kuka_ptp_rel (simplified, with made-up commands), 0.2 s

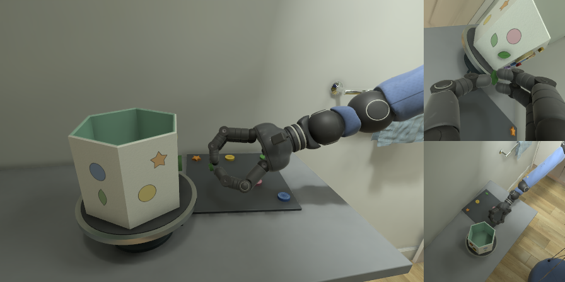R joints 64 60 -103 106 5 13 102, 741 -134 129, 39 86 -32, 71 -5 71, 7, tips 0 -17 159, 15 13 160, -15 13 160. Torso joints 823. Camera 346 129 408, 76 -50 -42, -54 -84 2

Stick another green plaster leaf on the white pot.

PTP_REL {A1 -7.09, A2 -1.31, A3 2.81, A4 -0.60, A5 10.30, A6 5.09, A7 3.27}
GRIP(0.0)
